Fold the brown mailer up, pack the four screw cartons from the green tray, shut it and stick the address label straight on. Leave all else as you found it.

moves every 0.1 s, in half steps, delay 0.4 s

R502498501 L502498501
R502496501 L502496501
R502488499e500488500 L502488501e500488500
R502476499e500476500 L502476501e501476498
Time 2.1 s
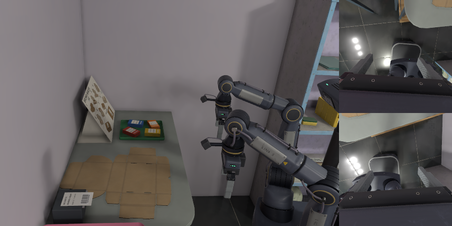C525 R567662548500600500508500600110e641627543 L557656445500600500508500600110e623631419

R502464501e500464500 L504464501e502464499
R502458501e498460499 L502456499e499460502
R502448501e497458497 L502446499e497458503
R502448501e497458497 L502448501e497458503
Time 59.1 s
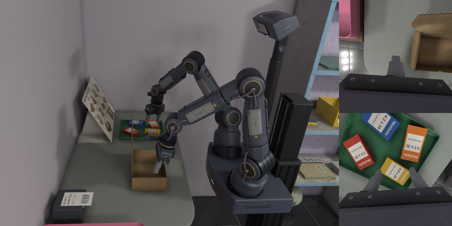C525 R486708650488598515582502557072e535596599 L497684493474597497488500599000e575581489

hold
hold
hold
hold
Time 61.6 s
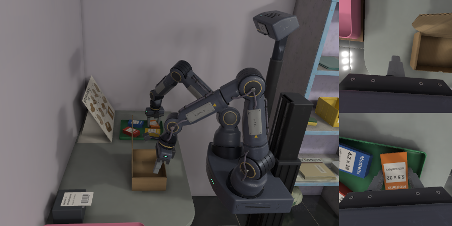C525 R487723669494599516594500535055e522612611 L497684493474597497488500599000e575581489

R500430425500468500500
R501466394500468500500
R501488380500468500500
R501494378500468500500
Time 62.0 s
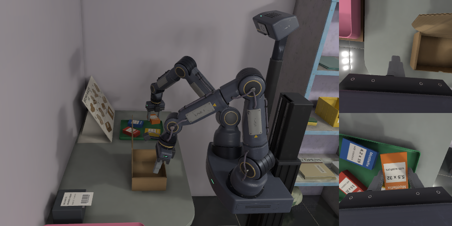C525 R487709667492599515591501541055e527605608 L497684493474597497488500599000e575581489

R501496378500468500500
R502496376500468500500
R501494378500468500500
R500494375500468500500
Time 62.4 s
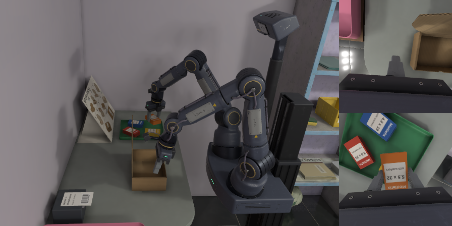C525 R487703645489598513579500561055e537594598 L497684493474597497488500599000e575581489

R501494378500468500500e523490448
R502496376500466500500e522494446
R502496376500466500500
R501494378498468499500
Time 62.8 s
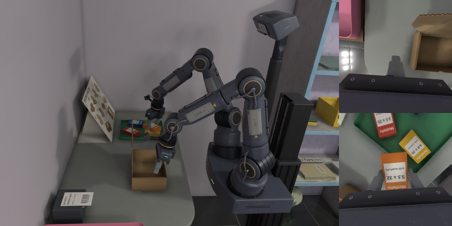C525 R487702619486598511562500578055e544589589 L497684493474597497488500599000e575581489

R503494378498468499500
R502494376500468500500
R501496378500468500500
R502496376500468500500
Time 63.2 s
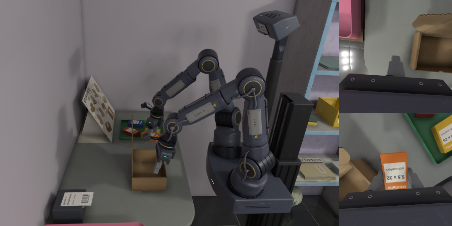C525 R487702593484598508542500591055e549587577 L497684493474597497488500599000e575581489

R503494380498468499500
R501494380498468501500
R501494378498468501500
R503496387500470500500e505520454
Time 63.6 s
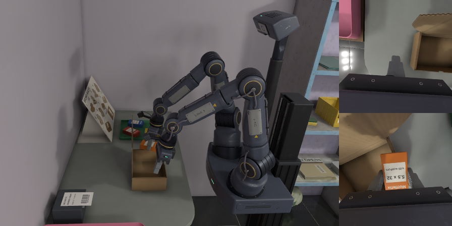C525 R488701566483598504519500598055e553588568 L497684493474597497488500599000e575581489

R501496430500482500500e503514468
R503498474
hold
R501498504
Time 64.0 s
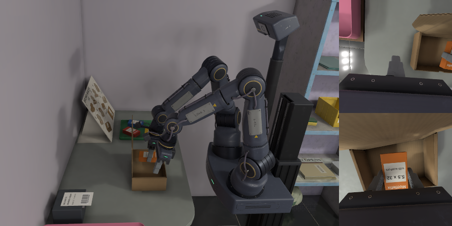C525 R488700540483598499496500600055e555590559 L497684493474597497488500599000e575581489

hold
hold
hold
R503496505
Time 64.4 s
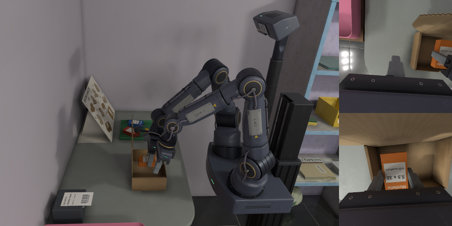C525 R488700534483599498490500600055e555592555 L497684493474597497488500599000e575581489

hold
hold
hold
R502542501500498500500
R502584501
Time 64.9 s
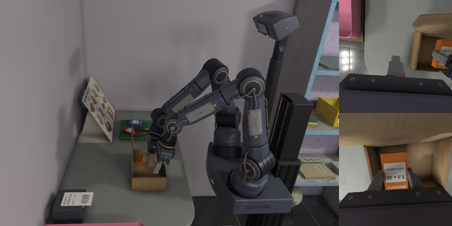C525 R488700534483598498491500600055e555592555 L497684493474597497488500599000e575581489

R501600502
R502588501
R504560501
R504538501499500502511
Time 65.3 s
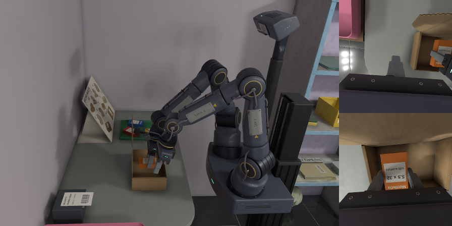C525 R488706534483599498490500599055e554593554 L497684493474597497488500599000e575581489

R502516501
hold
hold
hold
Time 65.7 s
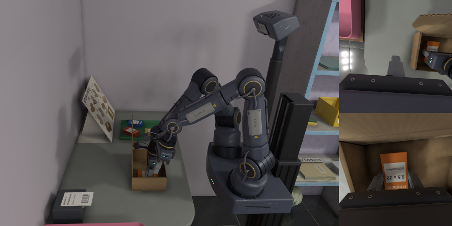C525 R488722534483598498490500599055e544602549 L497684493474597497488500599000e575581489

hold
hold
hold
R502490501
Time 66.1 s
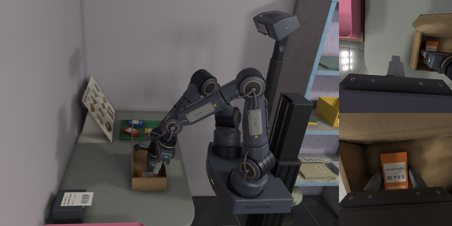C525 R488724534482598498490500599066e543603548 L497684493474597497488500599000e575581489

R502446501
R501400504500500500503
R498382520501494498500
R494396542501488498509
R484436579502478499500e507466571
R480476609503468497508e480480577
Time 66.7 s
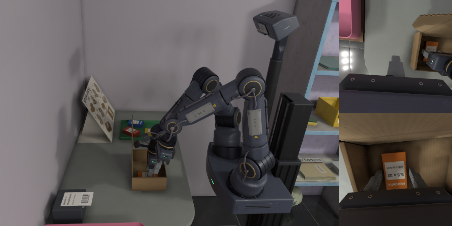C525 R488717534482598498490500599066e545601550 L497684493474597497488500599000e575581489

R475494626505464495500e467490588
R475496624504464495507e469494589
R478498623503464497500
R477498626505464497508
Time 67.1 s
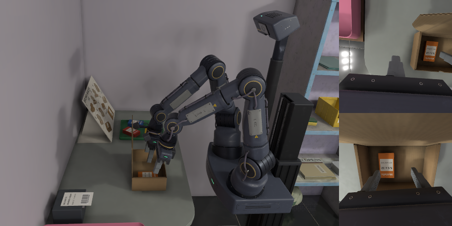C525 R486699546483599497478499598082e553590562 L497684493474597497488500599000e575581489

R477498626505464497500
R475496624505464497506
R476496622503464497500
R477498624503462497503
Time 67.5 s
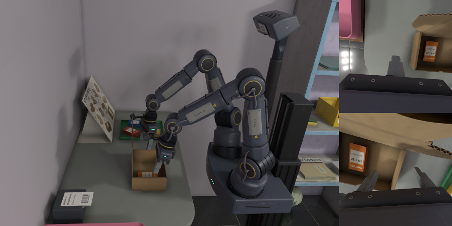C525 R480699572488599495453498588096e546588581 L497684493474597497488500599000e575581489

R478502623505464497500
R476506622505464497504e470530548
R476514620505464497500e466536546
R478520623505464497500e463544550
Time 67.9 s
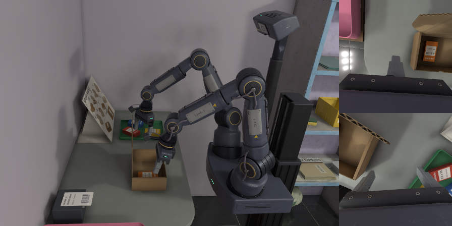C525 R475698599491600495431498573106e542591597 L497684493474597497488500599000e575581489

R478522623502464499500e464550554
R476524620502464499500
R476526622505464497500
R477526618505464497500
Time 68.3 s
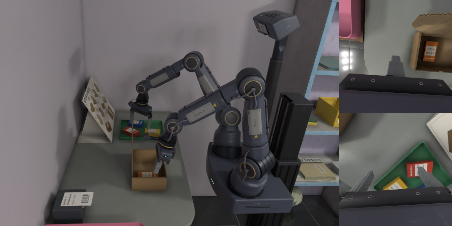C525 R469701625495600497414498552110e536597608 L497684493474597497488500599000e575580489

R477524616504466499500
R480524613504468499500
R487514573502478499500
hold
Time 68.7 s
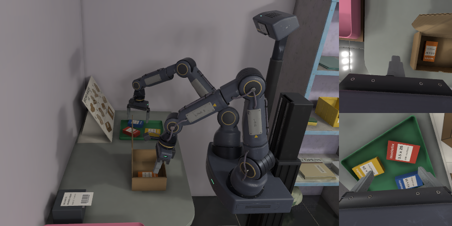C525 R464706651499600498404499528110e528609620 L497684493474597497488500599000e575581488

hold
R501496496
R501504498
R498538499
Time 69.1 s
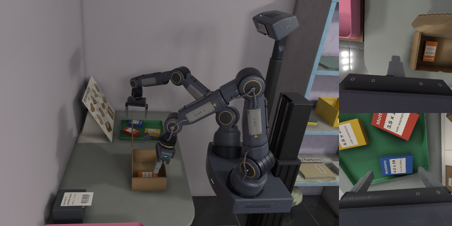C525 R460711670501600499400501508110e523624631 L497684493474597497488500599000e575581488

R499568498
R499568498
R501542498501500502469
R501514498
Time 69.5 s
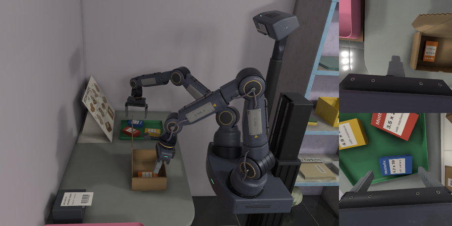C525 R460711669500600500400500509110e523625631 L497684493474597497488500599000e575581488

R503502497500500500500
hold
R502498499
hold
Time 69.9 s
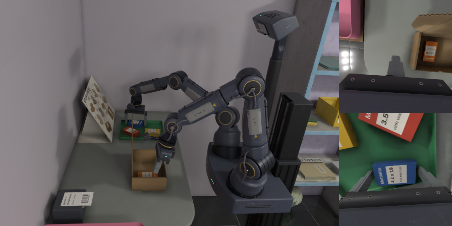C525 R459724669500600500400500509110e520631632 L497684493474597497488500599000e575581489

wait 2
R502494499
R502466499
R503432497
R507406483502498501500
R512400464500496500500
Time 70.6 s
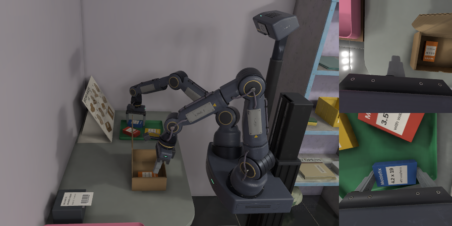C525 R459724669500600500400500509094e520631632 L497684493474597497488500599000e575581489

R522426429500496500500e527422458
R532466401500496500500
R538484382500494500500
R540488382500494500500
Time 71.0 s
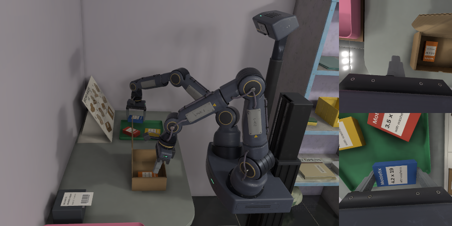C525 R460713668500600500400500508094e523624631 L497684493474597497488500599000e575581488

R538490380498494499500
R538492382500494500500
R538492382500496500500
R538490382500496500500
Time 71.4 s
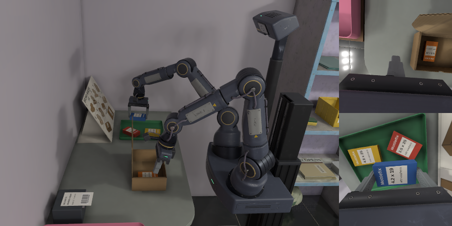C525 R465703650500600500400500505094e530608622 L497684493474597497488500599000e575580489

R538490382499494498500
R537492384499494498500e519476455
R536492381500494500500
R534494381500494500500
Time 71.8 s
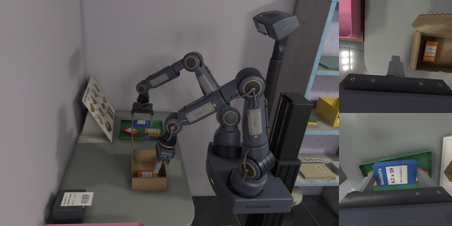C525 R473702625499600500400499501094e537597613 L497684493474597497488500599000e575580489

R528494379
R523496382500496500500
R516498380500494500500
R512500377498494499500
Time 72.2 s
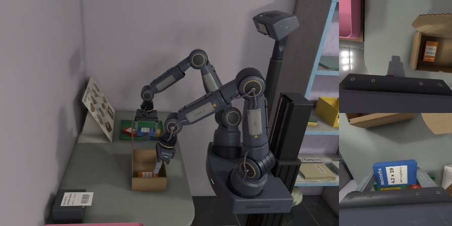C525 R481700600500600500400500497094e542592604 L497684493474597497488500599000e575581489

R507500379498494499500
R505500389e488510434
R504500428500496500500e493508452
R504498472
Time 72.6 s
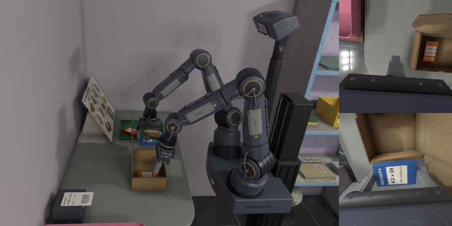C525 R486700575500600500400500493094e542590594 L497684493474597497488500599000e575581489

hold
hold
R499542504
R499584502
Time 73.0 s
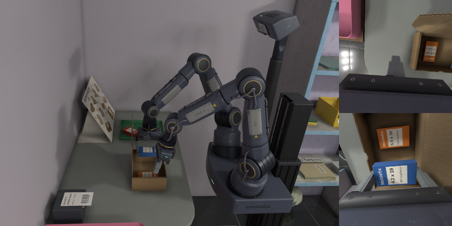C525 R487700553500600500401500490094e540592582 L497684493474597497488500599000e575580489

R501598502
R503588503
R503564503
R502536501499500502510
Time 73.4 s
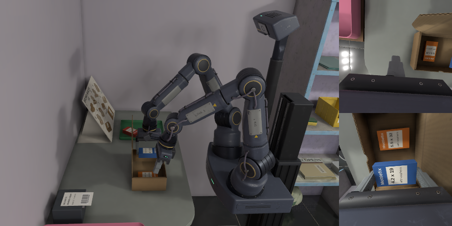C525 R487703552500600500401500490094e538593581 L497684493474597497488500599000e575580489

R502514501499502502508
hold
hold
hold
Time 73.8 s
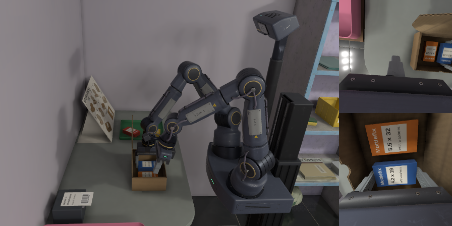C525 R487722553500600500401500489094e529602576 L497684493474597497488500599000e575580489

hold
R502490501
R500450500
R501406502
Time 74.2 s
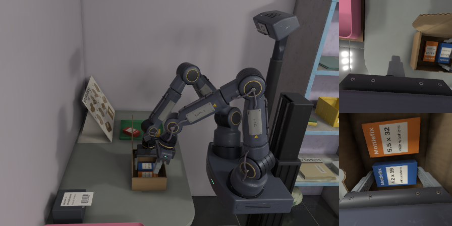C525 R487724553500600500400500490102e528603576 L497684493474597497488500599000e575580489

R502384513500506500500
R503398532500516500495
R501438569500536500500
R503484601501552498491e522484533
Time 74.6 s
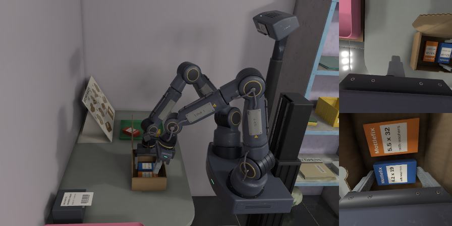C525 R487721553500600500400500490102e530601577 L497684493474597497488500599000e575581489

R505508616501560498500
R503512619500562500487
R505512616500562500500
R505514616500562500495
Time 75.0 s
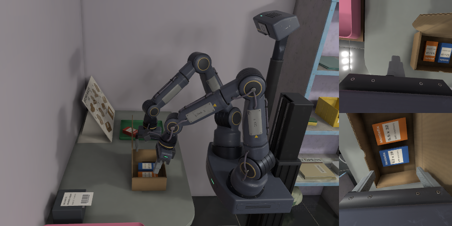C525 R487701560499600500400499504102e541591586 L497684493474597497488500599000e575580489

R504514618500562500500
R502512617500562500496
R502512617500560500500
R503512619502562501496e481516524
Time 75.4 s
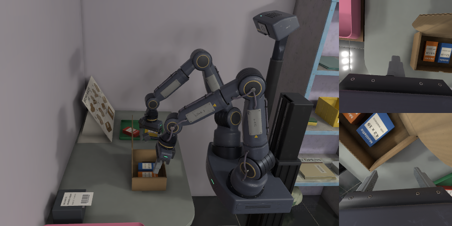C525 R487703585500600499412500547089e543590593 L497684493474597497488500599000e575581489

R505512616502560501500
R504512618500562500496
R504514618500562500500
R504512611501558498500
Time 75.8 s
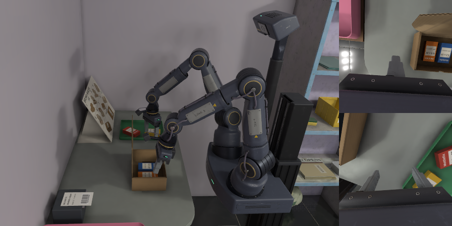C525 R487706610500600499442501581080e541591601 L497684493474597497488500599000e575581489

R502506567502536501500
R502502523
hold
R503498497500500500500
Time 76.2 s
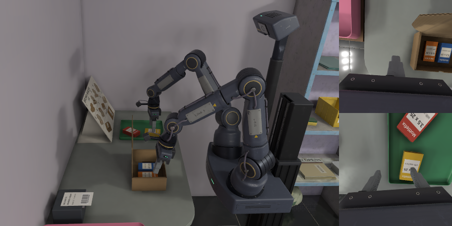C525 R487709635500600499483501599072e537596608 L497684493474597497488500599000e575580489

hold
hold
hold
hold
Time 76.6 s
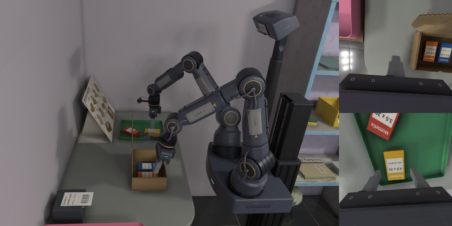C525 R487710644500600500500500600072e535598610 L497684493474597497488500599000e575580489

R501496496
hold
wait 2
R504538499
R505574497
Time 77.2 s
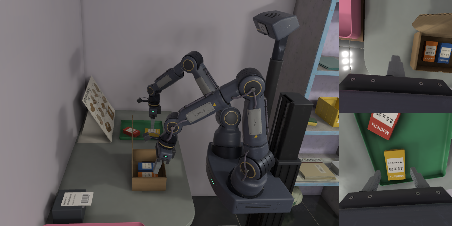C525 R487710644500600500500500600072e535598610 L497684493474597497488500599000e575581489

R504574499
R502544499500500500468
R502516499
hold
hold
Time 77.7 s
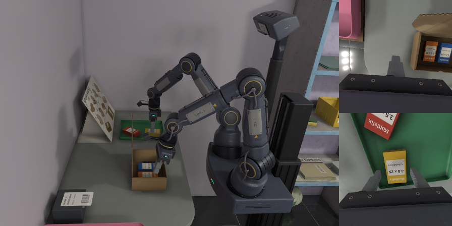C525 R488718643500600500500500600072e531602611 L497684493474597497488500599000e575581489

hold
hold
hold
hold
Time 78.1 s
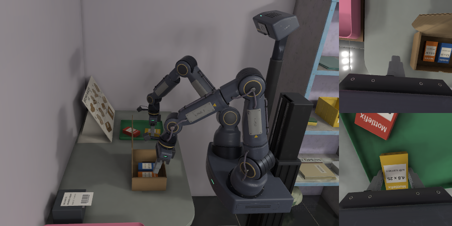C525 R488724643500600500500500600056e528605613 L497684493474597497488500599000e575580489

R501494498
R502466499
R503432497
R503406482e545452473
R503404461500498500500e548450464
R501434423500496500500
R501470394500496500500
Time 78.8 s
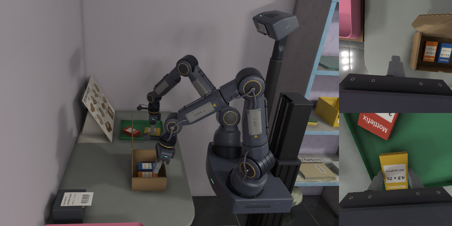C525 R488719643500600500500500600055e529604612 L497684493474597497488500599000e575581489

R502490376
R503492374500498500500
R501494378500496500500
R501494378
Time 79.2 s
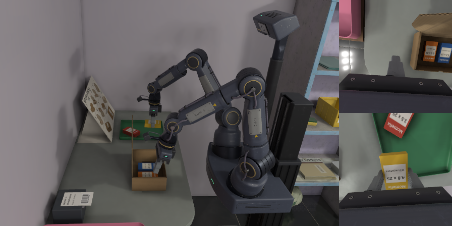C525 R488704632500600499498501600055e539594606 L497684493474597497488500599000e575580489

R502494376500496500500e507496438
R503494374e507500433
R502494376498498499500e507502438
R501494378498496499500e507506440
